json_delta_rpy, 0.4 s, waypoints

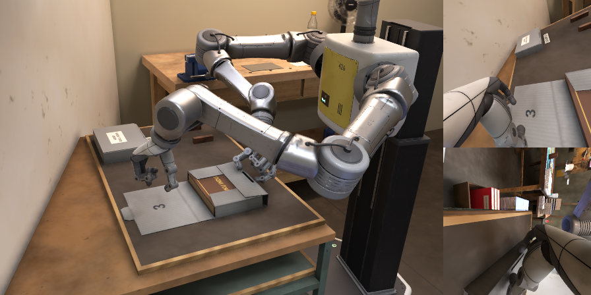R 473 221 49, 70 28 -65, -51 84 -19, 30, tips 14 17 122, 17 80 123, 7 47 77, -11 43 68. L 716 294 84, -10 8 -99, -67 73 12, 30, tips 14 -19 123, 17 -82 123, 7 -47 80, -11 -43 71. Base. Camera 779 1190 605, -21 -88 -42, -97 23 2

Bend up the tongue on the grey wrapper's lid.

{"right": {"position": {"x": 1.8, "y": -0.3, "z": -3.4}, "rotation": {"roll": 0.5, "pitch": 0.5, "yaw": -0.5}, "grip": 0.26, "thumb": {"thumb_x": 0.1, "thumb_y": 3.3, "thumb_z": 0.0}, "index": {"index_x": -1.0, "index_y": 1.0, "index_z": 1.0}, "middle": {"middle_x": 0.0, "middle_y": 0.0, "middle_z": 0.1}, "ring": {"ring_x": 0.0, "ring_y": 0.0, "ring_z": 1.0}}, "left": {"position": {"x": 67.0, "y": 21.8, "z": -39.9}, "rotation": {"roll": 2.4, "pitch": 1.0, "yaw": 6.0}, "grip": 0.24, "thumb": {"thumb_x": 0.0, "thumb_y": -4.0, "thumb_z": 0.0}, "index": {"index_x": 0.5, "index_y": 5.3, "index_z": -0.8}, "middle": {"middle_x": 0.0, "middle_y": 0.1, "middle_z": 0.0}, "ring": {"ring_x": -0.7, "ring_y": 0.0, "ring_z": 0.1}}, "base": {"forward": 0.2, "left": 0.1, "turn_left": 0.0}}
